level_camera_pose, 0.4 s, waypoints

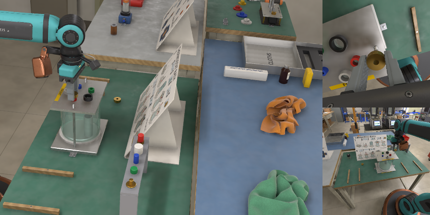R -226 848 1363, 0 100 0, -21 0 -98, 28. Camera 1841, 4 54 84, 100 -7 0
R444712591500600500479500402028

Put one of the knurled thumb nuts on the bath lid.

R444720591500600501479501402017
